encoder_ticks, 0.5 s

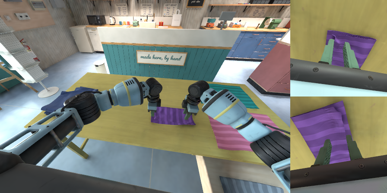R joints 83 26 -61 77 62 -98 -48, 570 -187 869, -1 1 -100, -100 -1 1, 35. L joints 94 9 -81 67 73 -87 -32, 558 21 868, 0 -4 -100, 100 1 0, 22. Torso joints 449. Base. Head 9 43. Camera 171 12 1369, 72 11 -68, 15 -99 0
2987,2345,1358,2927,2751,931,1503,35,3117,2146,1130,2812,2879,1055,1682,22,449,0,0,2048,2145,2536

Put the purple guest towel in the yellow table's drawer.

3010,2293,1349,2719,2727,1009,1375,35,3112,1990,1142,2486,2875,1130,1513,22,449,0,0,2048,2145,2536
